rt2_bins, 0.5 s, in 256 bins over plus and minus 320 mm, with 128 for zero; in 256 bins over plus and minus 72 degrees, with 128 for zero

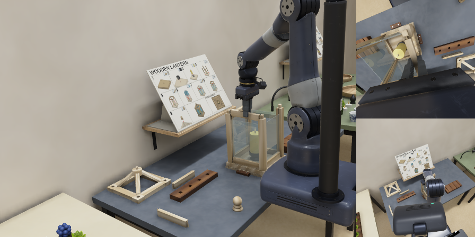R 370 -123 990, 5 0 -100, 1 100 0, 13. Base. Camera -384 1112 1462, 65 -70 -31, -75 -65 -9

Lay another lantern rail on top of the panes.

0 129 128 120 128 132 128 255 128 128 128
